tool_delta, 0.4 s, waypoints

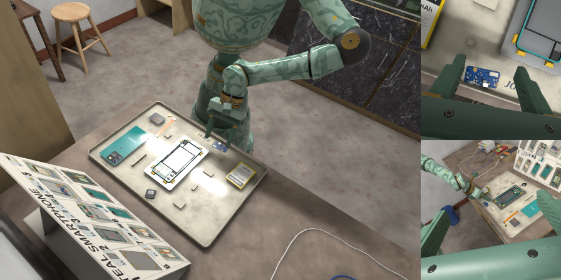R -260 312 959, 45 30 -84, -89 10 -44, 110. L 67 690 586, -22 90 -38, -88 -1 48, 62. Camera 748, 5 77 64, 100 -6 0

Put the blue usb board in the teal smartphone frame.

R500500500 L489495505500500500500
